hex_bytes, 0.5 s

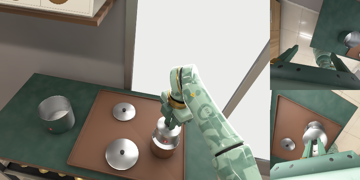R 153 533 358, 0 100 1, 45 0 -90, 16. L -568 406 447, 0 100 0, 99 0 -11, 110. Base. Camera 712, 4 72 69, 100 -6 0

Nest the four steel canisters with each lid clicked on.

82D7FA98A802817801FF4800800800800800800000800800800
